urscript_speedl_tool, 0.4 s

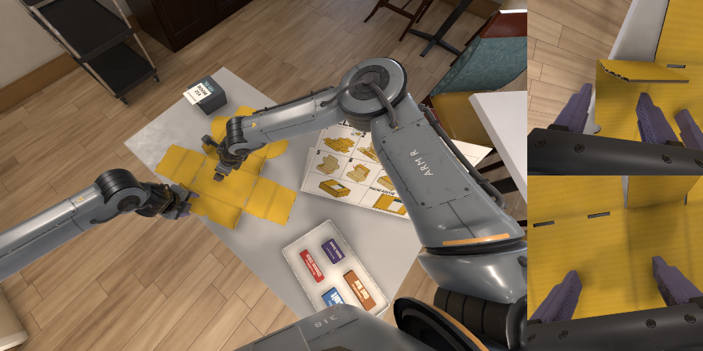R -153 687 303, -35 93 15, 35 -2 94, 94. L -258 681 159, 11 98 18, 45 -21 87, 60. Base. Head -20 69. Camera 1508, 0 93 36, 100 0 0

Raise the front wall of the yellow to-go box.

speedl(in_tool([-0.016, 0.002, 0.022, -0.07, -0.01, 0.05]), a=5) # right
rq_move(0) # right
speedl(in_tool([0.063, -0.015, 0.022, -0.50, -0.15, 0.53]), a=5) # left
rq_move(92) # left
set_base([0.000, 0.000, 0.000])
set_head([0.00, 0.00])
